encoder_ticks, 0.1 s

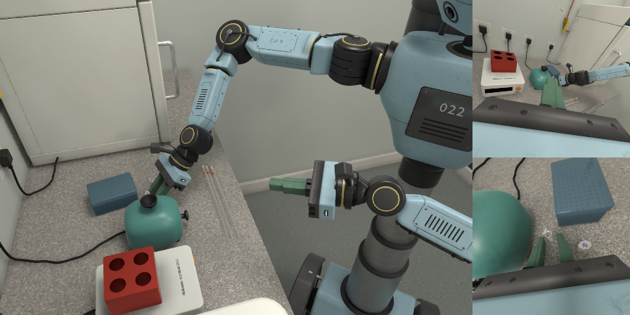R joints 92 95 -131 100 -165 29 -88, 372 -636 20, 62 -36 -70, -50 -86 0, 24. L joints 61 2 -79 98 -151 24 -140, 377 -271 245, 22 -97 -13, -96 -24 14, 0. Torso joints 387. Camera 891 -82 770, -67 -37 -64, -48 88 0
3093,3132,553,3184,175,2374,1045,24,2737,2075,1151,3165,332,2316,454,0,387

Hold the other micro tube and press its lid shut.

3090,3118,549,3168,172,2367,1059,24,2737,2075,1151,3165,332,2316,454,0,387
